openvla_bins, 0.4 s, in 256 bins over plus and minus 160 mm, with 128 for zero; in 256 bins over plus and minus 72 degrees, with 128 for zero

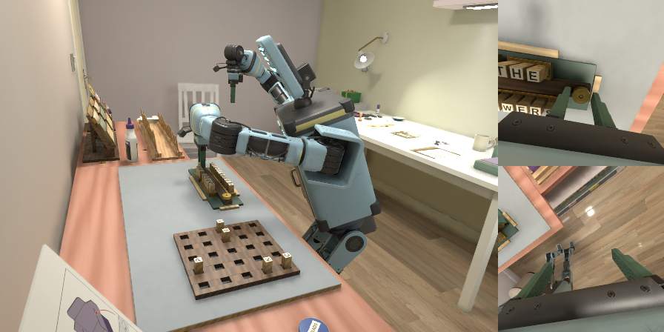R -78 -326 1602, -4 94 35, -3 -35 94, 110. L -196 -15 1382, -4 94 34, -31 -34 89, 39. Base. Camera 1509, 4 -94 -35

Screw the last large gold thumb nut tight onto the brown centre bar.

128 128 128 128 128 128 255 128 127 128 132 49 99 90 128 128 128
